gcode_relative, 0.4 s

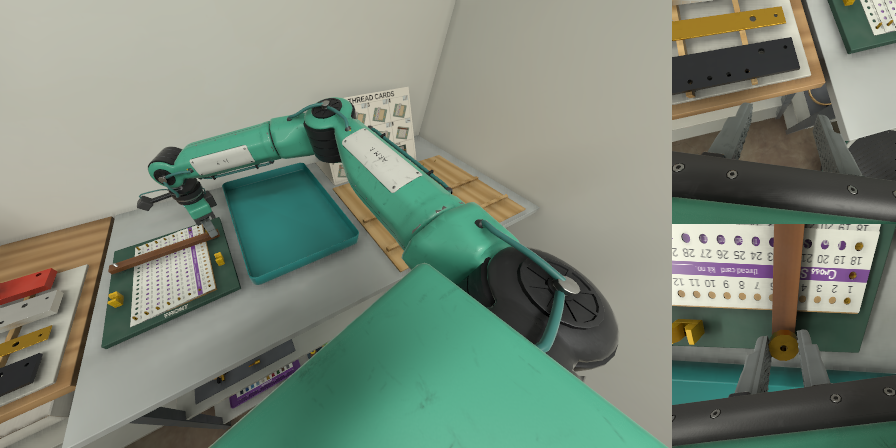R 690 -45 857, 0 0 -100, 100 5 0, 26. L 467 434 932, 50 -35 -79, -57 -82 0, 60. Base. Head -39 46. Camera 116 -49 1345, 53 -44 -72, -63 -77 0

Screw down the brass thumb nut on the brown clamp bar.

T1 G91 G1 X-0.3 Y0.0 Z-0.1 A-0.2 B0.2 C-35.3 S15.1
